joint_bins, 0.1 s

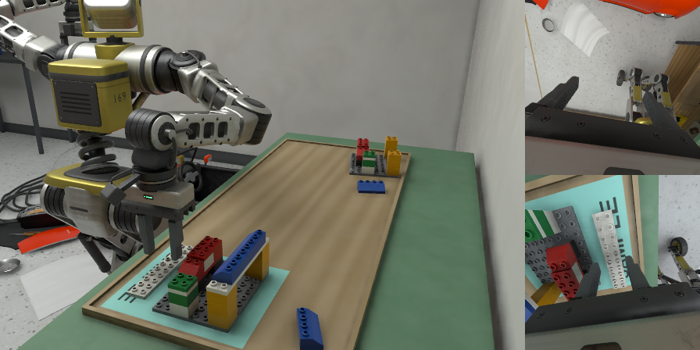R joints 113 125 54 71 108 102 -11, -406 -425 874, 0 0 -100, -2 100 0, 44. L joints 14 113 12 118 123 -101 31, 288 364 1073, 0 0 -100, 0 -100 0, 110. Torso joints 339. Base. Camera -951 -834 1272, 86 36 -37, 38 -92 0

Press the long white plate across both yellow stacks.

132 128 129 128 128 123 129 101 128 128 128 128 128 128 128 255 128 128 128 128
